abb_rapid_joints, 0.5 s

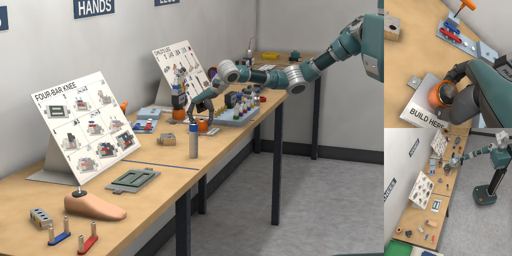R joints 45 26 -37 78 17 -80 50, 678 -199 821, -1 1 -100, 92 -39 -2, 47, tips 15 15 124, 24 77 125, 6 77 125, -10 42 56, -22 42 51. Torso joints 666. Base. Camera 881 2037 1408, -7 -96 -26, -100 7 0
MoveAbsJ [44.9,26.1,-37.3,78.4,16.6,-79.9,49.6], vmax, fine, tool0;
g_MoveTo 47.2;
Set_thumb [15.4,15.1,124.4];
Set_index [23.7,77.2,125.1];
Set_middle [5.9,77.4,125.4];
Set_ring [-10.4,42.4,55.9];
Set_little [-21.9,41.9,50.7];
Set_torso [666.5];
Set_base [0.0,0.0,0.0];

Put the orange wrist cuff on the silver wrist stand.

MoveAbsJ [45.0,26.1,-37.2,78.8,16.8,-80.5,49.5], vmax, fine, tool0;
g_MoveTo 52.9;
Set_thumb [15.8,11.3,124.5];
Set_index [23.5,79.8,125.6];
Set_middle [5.9,79.6,125.3];
Set_ring [-10.6,42.7,55.6];
Set_little [-21.5,41.9,50.7];
Set_base [-0.1,0.0,0.0];
